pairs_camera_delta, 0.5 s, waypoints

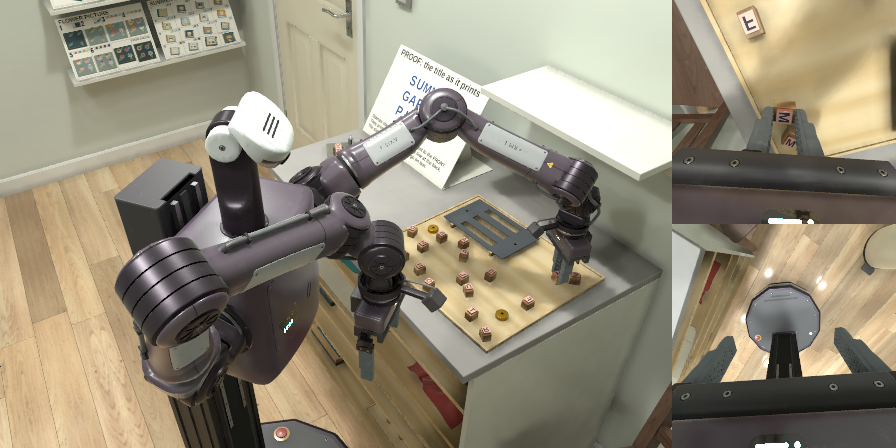R 73 200 997, 4 79 62, -39 58 -71, 110. L 506 110 1362, 5 79 61, -15 -60 79, 23. Base. Camera 1004, -4 -79 -62

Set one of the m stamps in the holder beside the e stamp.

R: position x=+0 y=+0 z=+0 rotation rx=+0.0 ry=+0.1 rz=-0.1 | L: position x=-107 y=-112 z=+105 rotation rx=+1.2 ry=+19.0 rz=+15.0 grip=-8 | base forward=+0 left=+0 turn_left=+0.0
